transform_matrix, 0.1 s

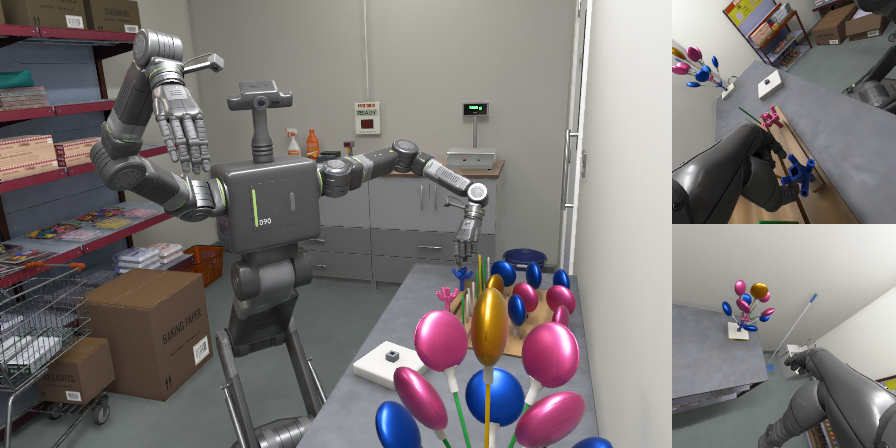R 517 -320 1409, 0 0 -100, 100 0 0, 96, tips 15 -12 123, 21 106 124, 4 106 125, -13 107 122, -28 104 102. L 223 569 935, 0 0 -100, -49 87 0, 23, tips 15 -20 124, 15 -74 125, 6 -43 74, -10 -40 66, -21 -39 59. Base. Camera 1467 -534 1547, -85 44 -28, 47 88 -6
right matrix: 0.000 1.000 -0.005 0.517 1.000 0.000 0.002 -0.320 0.002 -0.005 -1.000 1.409; gripper: 0.096; thumb: 0.015 -0.012 0.123; index: 0.021 0.106 0.124; middle: 0.004 0.106 0.125; ring: -0.013 0.107 0.122; little: -0.028 0.104 0.102
left matrix: -0.874 -0.486 -0.001 0.223 -0.486 0.874 0.003 0.569 0.000 0.003 -1.000 0.935; gripper: 0.023; thumb: 0.015 -0.020 0.124; index: 0.015 -0.074 0.125; middle: 0.006 -0.043 0.074; ring: -0.010 -0.040 0.066; little: -0.021 -0.039 0.059
base: 0.000 0.000 0.000

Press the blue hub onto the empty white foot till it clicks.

left matrix: -0.870 -0.493 0.006 0.224 -0.493 0.870 -0.003 0.569 -0.004 -0.006 -1.000 0.928; gripper: 0.017; thumb: 0.015 -0.025 0.124; index: 0.015 -0.069 0.125
